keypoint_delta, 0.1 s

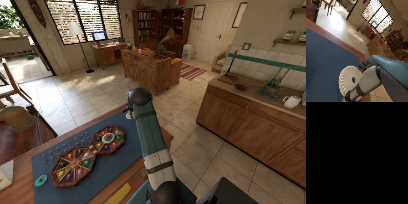R -201 715 734, 0 100 0, -35 0 94, 60, tips 15 -6 125, 15 95 125, 7 44 67. Base. Camera 1650, 0 61 79, 100 0 0

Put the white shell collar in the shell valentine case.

R476484468497500515501500484t500504501i501494501m500500500 B500500500
